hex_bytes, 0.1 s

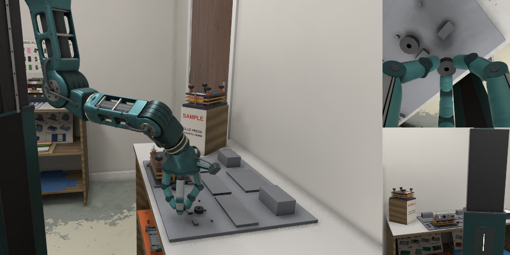R -14 377 703, 0 100 0, -88 0 -48, 19, tips 0 -18 152, 16 9 153, -15 9 152. Base. Camera 425, 1 24 97, 100 -3 0

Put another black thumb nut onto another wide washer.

70D7C3797802803764F7A800800800800800800800800800800800800
